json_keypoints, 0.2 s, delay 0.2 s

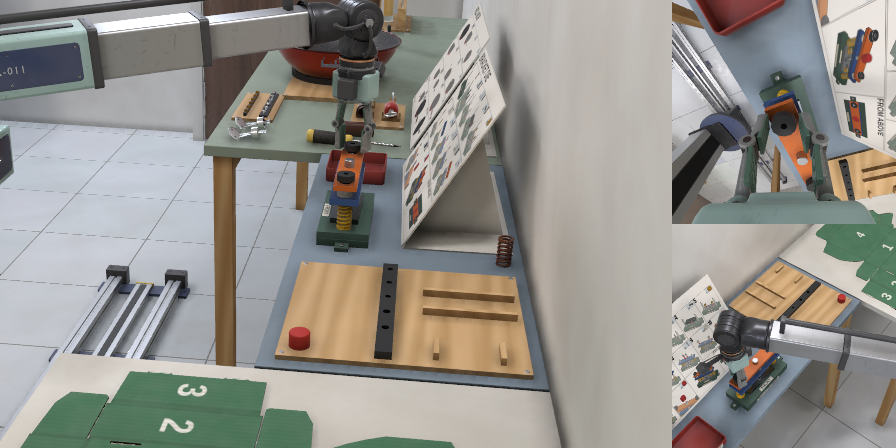R 742 349 932, 0 -1 -100, 94 -35 1, 39. Camera 813 -1337 1487, -5 92 -39, 100 7 4
{"arm": {"points": [741.7, 349.9, 1052.3, 714.4, 359.1, 932.1, 769.4, 338.4, 932.4]}}

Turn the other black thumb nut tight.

{"arm": {"points": [742.0, 349.7, 1052.5, 720.3, 328.7, 932.7, 763.4, 368.6, 932.3]}}
